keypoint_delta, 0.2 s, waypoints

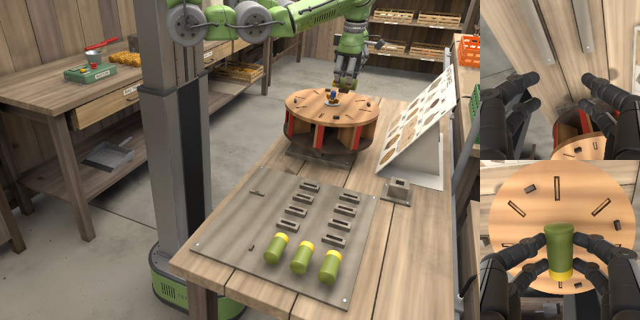R 332 359 1081, 2 100 6, -47 6 -88, 27, tips 18 -21 146, 18 21 146, -18 22 146, -18 -21 146. L 434 407 1407, -9 99 -10, 70 0 -72, 50, tips 18 33 147, 18 -33 147, -18 -33 146, -18 33 147. Base. Camera 1414, 1 52 86, 100 -1 0

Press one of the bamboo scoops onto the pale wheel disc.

R504504552487502490508500513t500499500i500500500m500500500r500499500 L500500500503500497497500503t500500500m500500500r500500500 B500500500
